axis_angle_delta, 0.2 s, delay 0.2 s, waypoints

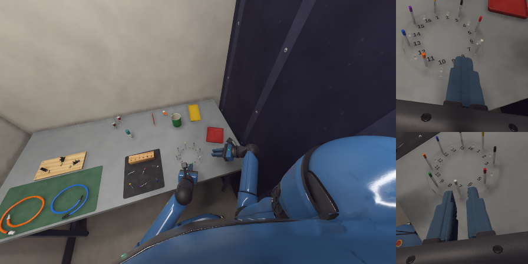R 463 -239 141, 47 71 -53, 83 -56 0, 17. L 417 -76 140, 75 -32 -58, -40 -92 0, 0. Base. Head -17 52. Camera 103 -22 870, 59 -18 -79, -29 -96 0

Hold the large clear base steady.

right position: 0.0 0.0 -0.8
left position: 0.0 0.0 -0.8
base: 0.0 0.0 0.0
